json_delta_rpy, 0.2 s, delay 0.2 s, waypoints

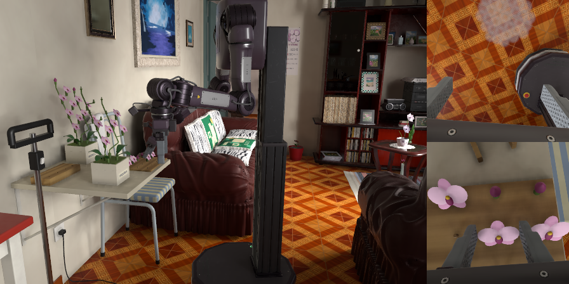R 494 -314 46, 48 -14 -87, -27 -96 0, 52. L 342 439 253, 0 0 -100, 0 -100 0, 110. Base. Camera 246 1493 542, -6 -97 -23, -100 6 0

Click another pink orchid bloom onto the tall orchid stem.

{"right": {"position": {"x": -0.2, "y": 0.1, "z": -6.7}, "rotation": {"roll": -0.1, "pitch": 0.7, "yaw": 0.4}, "grip": 0.42}, "left": {"position": {"x": 0.3, "y": 0.8, "z": -0.6}}, "base": {"forward": -0.8, "left": -0.3, "turn_left": 0.0}}
